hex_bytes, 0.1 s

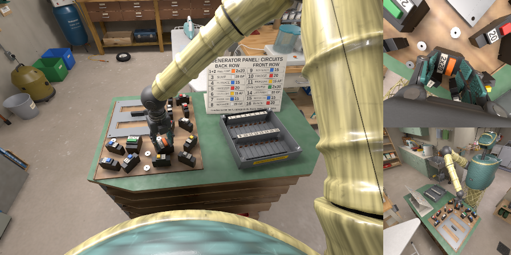R -124 598 462, 1 100 -1, 88 0 48, 54. Base. Head -1 48. Camera 1568, 0 74 67, 100 0 0

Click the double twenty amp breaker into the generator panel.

8047FF81C80080080084E800800800800800
